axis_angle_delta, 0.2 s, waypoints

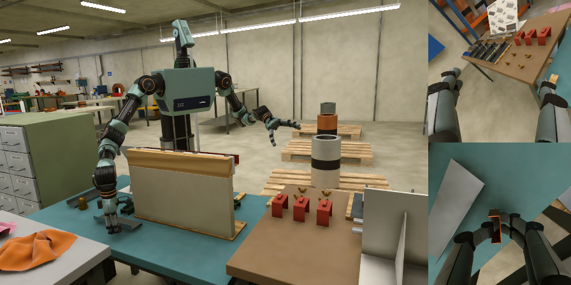R 414 -559 36, -4 1 -100, 93 -38 -4, 0, tips 0 -6 144, 12 6 146, -12 6 146. L 536 286 297, 91 -14 -39, -34 -78 -52, 126, tips 0 75 145, 12 -74 147, -12 -74 147. Base. Camera 1517 -768 614, -82 52 -23, 55 83 -6

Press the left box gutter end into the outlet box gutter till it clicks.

right position: 0.0 -0.1 1.7; rotation: 0.91 0.42 0.04 0.1; thumb: 0.0 2.1 -1.3; index: 0.0 -1.7 -1.0; middle: 0.0 -1.7 -0.9
left position: 0.0 0.0 0.0
